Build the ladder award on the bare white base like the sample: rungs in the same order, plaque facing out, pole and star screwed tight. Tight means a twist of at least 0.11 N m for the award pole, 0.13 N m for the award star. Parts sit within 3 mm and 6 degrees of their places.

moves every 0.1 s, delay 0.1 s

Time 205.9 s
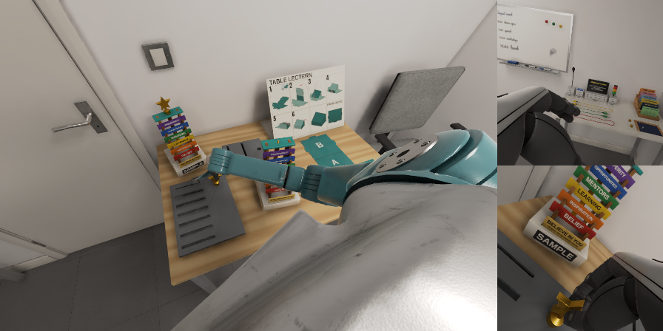C550 R469652364500600500466500594005t515536624i521555626m504556625e547598316 L352532218440565547564504577096t515512623i521394624m504394625e410500144 E458551

hold
R500491500e502496505
R501481501501501501500
R503474504504503504500
R506472506508505507500
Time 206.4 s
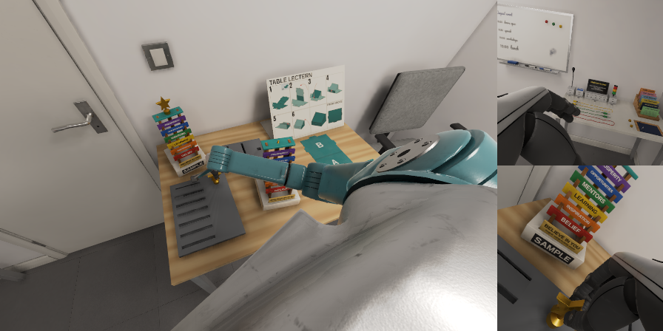C550 R469647364498600501467498595005t515536624i520555626m504556625e549597318 L352532218440564547564504577096t515512623i521394624m504394625e410500144 E458551

R509471508511506509500
R510469510513507511500
R511468510513508511500
R513466508512510511500
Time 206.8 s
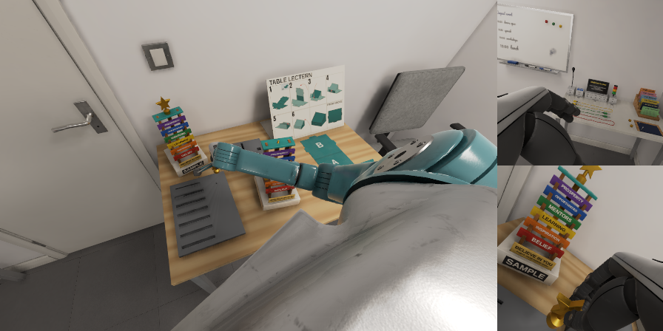C550 R473633368485597519478478595005t515536624i520555626m504556625e557597316 L352532218440565547564504577096t515512623i521394624m504394625e410500144 E458551

R518462505509512510500e514499496
R523459502507514509500e512498498
R527458498503517507500e507499499
R530459494499518504500
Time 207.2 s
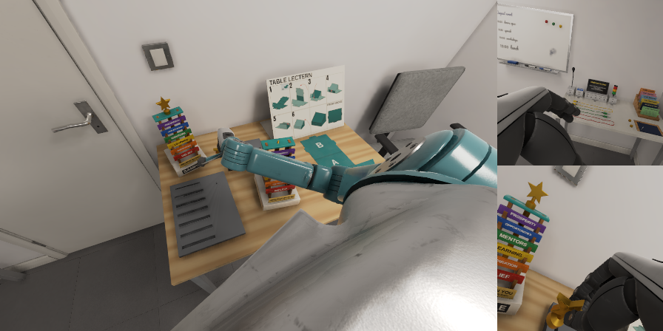C550 R481617371477591534500465594005t515536624i520555626m504556625e562597314 L352532218440564547564504577096t515512623i521394624m504394625e410500144 E458551

R534461492495518502500
R537464491493518501500
R539469491491516499500
R539474492490514498500e489505497
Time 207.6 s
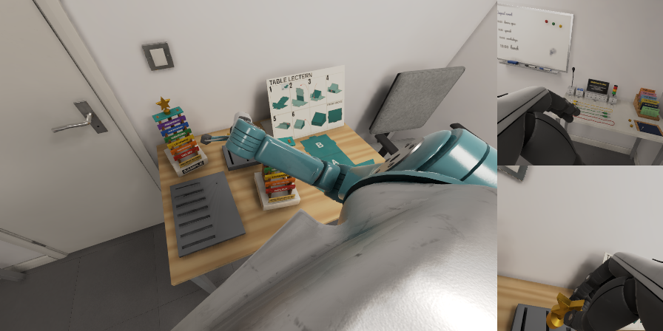C550 R496600367482592534526472592005t515536624i520555626m504556625e562597315 L352532218440565547564504577096t515512623i521394624m504394625e410500144 E458551

R534481495491511497500e462525470
R529490496491508497500e443532456
R526496495491506496500e441522461
R525496496492505496500e445509472
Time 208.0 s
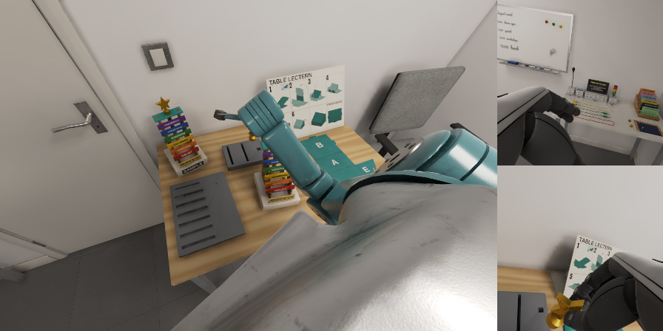C550 R510593365488597523539483590005t515536624i520555626m504556625e543606302 L352532218440565547564504577096t515512623i521394624m504394625e410500144 E458551

R532494496490507495500e438499479
R541494496487508494500e434488490
R537499501486507494500e453484505
R526504511488506495500e481487515
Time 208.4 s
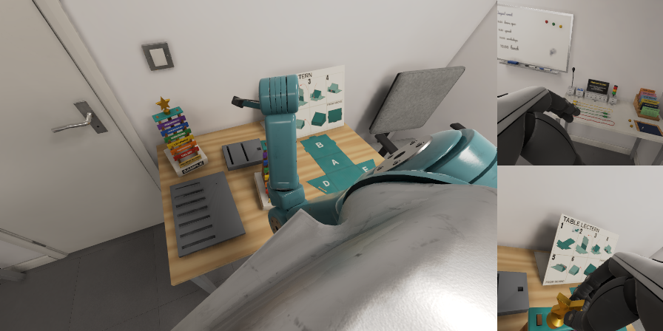C550 R526591362496600509548495587005t515536624i520555626m504556625e520603298 L352532218440565547564504577096t515512623i521394624m504394625e410500144 E458551

R514507517493503496500t503513496e500493515
R504507517e504498509
R498504511e502500504
R497502505
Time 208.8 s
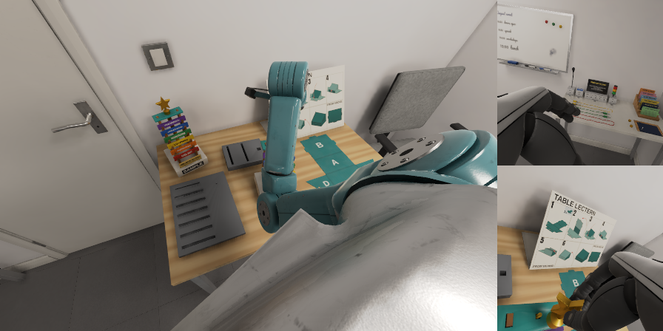C550 R531594368500600500552500586005t515535624i520555626m505556625e520601302 L352532218440565547564504577096t515512623i521394624m504394625e410500144 E458551

hold
R500500501
hold
hold
